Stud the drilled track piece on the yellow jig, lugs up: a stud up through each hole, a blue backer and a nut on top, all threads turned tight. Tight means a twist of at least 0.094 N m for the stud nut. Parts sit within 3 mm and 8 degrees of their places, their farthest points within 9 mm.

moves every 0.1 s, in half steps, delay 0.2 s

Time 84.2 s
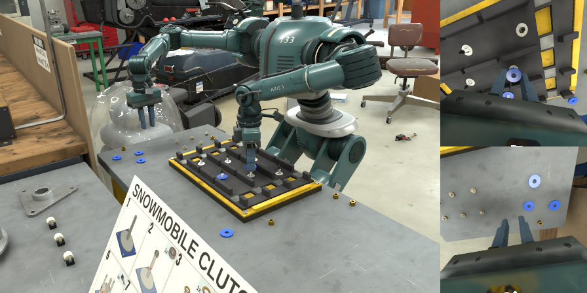C523 R431619582500600500419500441022e450555654 L515628511500600499504499400030e573548470

L500518500
L500510500
hold
hold
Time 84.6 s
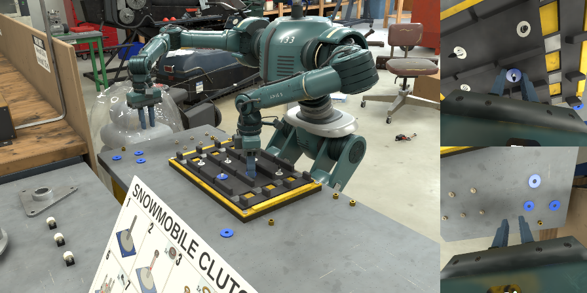C523 R431619582501600500419500441022e450555654 L515633511500600499504499400030e571551470

L500500500500500500510
L500500500500500500509
hold
hold
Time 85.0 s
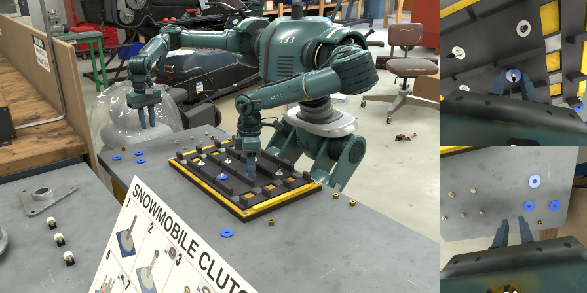C523 R431619582501600500419500441022e450555654 L515634511499600499504499400030e571551470

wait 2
R499502498499500503522 L500490500
R496506497 L500476500
R491518495 L502452495500498500500
R487528491 L506434484500496500500
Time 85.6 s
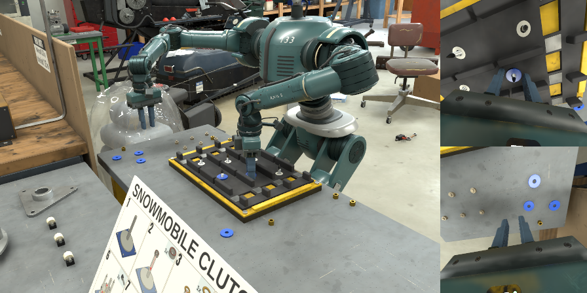C523 R431619582500600500419500441022e450555654 L515634511500600499504499400039e571551470

R480538487 L511440459500490500500
R475542485 L519458435500484500500
R472546483 L527480414500478500500e576500496
R472546483 L530492403499476498500
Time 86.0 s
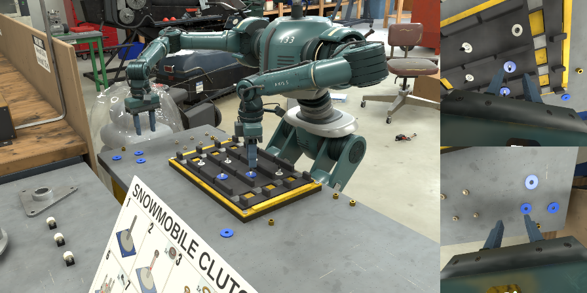C523 R428624580500600499419499441044e449557651 L516621507499600499507499400039e578547469

R478542486 L533498399499474498500
R483532488 L534500397500474500500
R489522492 L532502397500474500500
R494512496 L532500397499474498500
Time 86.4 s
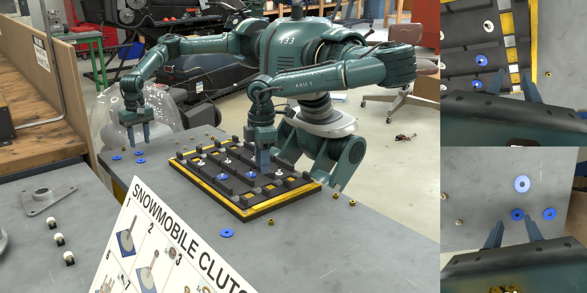C523 R423634577500600500420499441044e449562645 L522618488500600499524499403039e594548469

R497506499 L532500397497474499500e534508506
L533500399498474501500e529506506
R500502500 L532498397498474501500e520506504
L532500397500474500500e512506503
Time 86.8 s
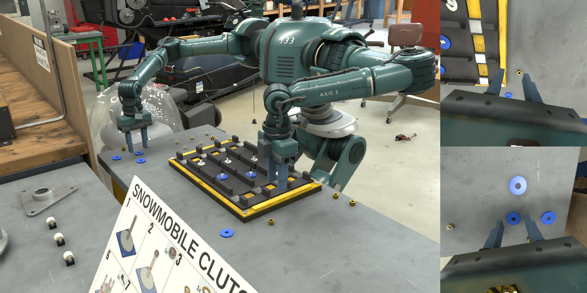C523 R421637576500600499419499441044e449564644 L530618466500600499542499409039e604552470

R500502500 L530500405500476500500e503500501
L526500421498480501500e497500499
R500500500 L517498447497486499500e497502499
L508500471e497504499
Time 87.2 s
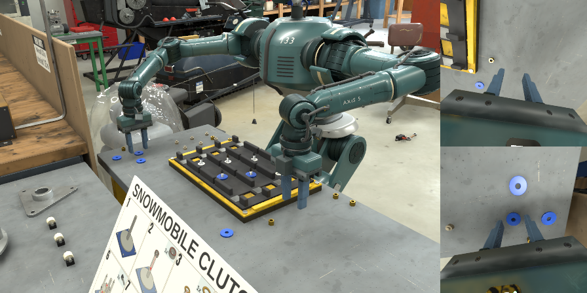C523 R421637575499600499419499441044e449564643 L537618445500600500558500419039e607553470

L501500488e497502499
Le500500500
L500500500
L500500500500498500500
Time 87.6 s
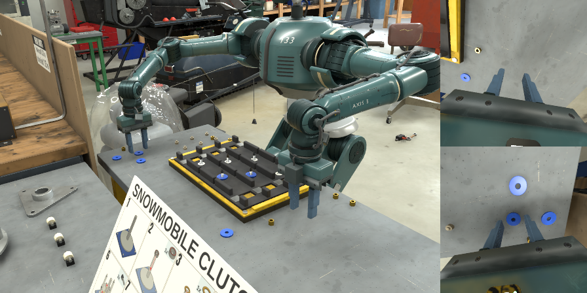C523 R421637575499600499419499441044e449564643 L539618437500600499563499423039e606553470

hold
hold
hold
R500500500499500498500
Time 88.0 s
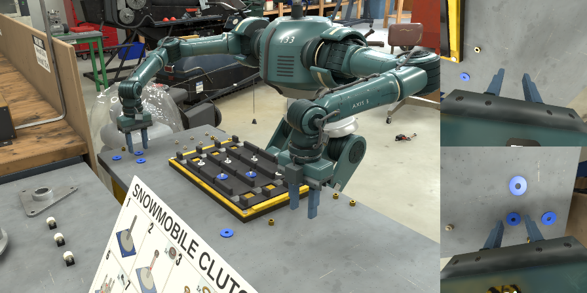C523 R421637575499600499419499441044e449564643 L539618437500600499564499423039e606553470

R501504502
R499510503
R500512500
R500514500
R500510500
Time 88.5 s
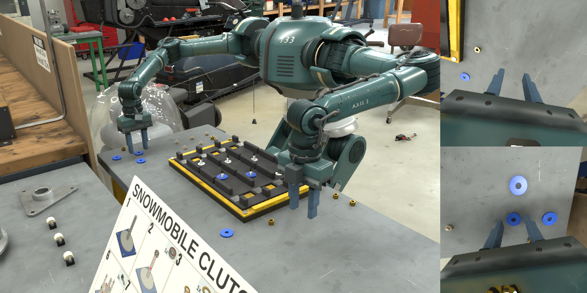C523 R421638576500600499419500441044e449565644 L539618437500600499564499423039e606553470

R500506500
hold
hold
R500500500500500500460
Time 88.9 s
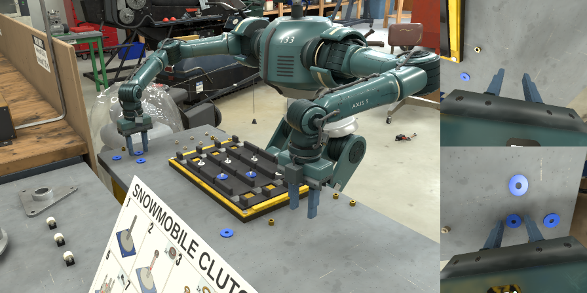C523 R421640576500600499419500441044e449566643 L539618437500600499564499423039e606553470

R500500500500500500460
R500500500500500500460
hold
hold
